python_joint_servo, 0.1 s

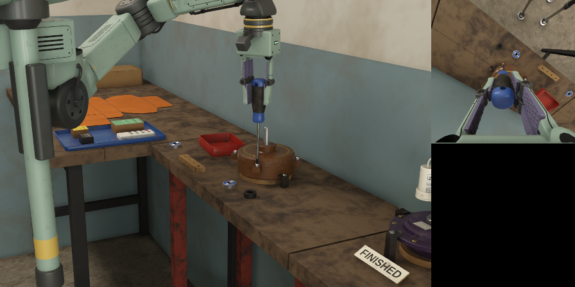R joints -22 115 72 104 63 100 79, 587 -260 1018, 4 0 -100, -23 97 -1, 31. Torso joints 604. Base. Camera -400 -1068 1282, 69 66 -28, 69 -72 0
arm.servo_j([-0.386, 1.999, 1.248, 1.812, 1.106, 1.747, 1.375])
arm.gripper.move(0.031)
torso.move(0.604)
base.move(0.000, 0.000, 0.000)

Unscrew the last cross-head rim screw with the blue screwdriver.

arm.servo_j([-0.377, 2.018, 1.268, 1.800, 1.094, 1.747, 0.868])
arm.gripper.move(0.022)
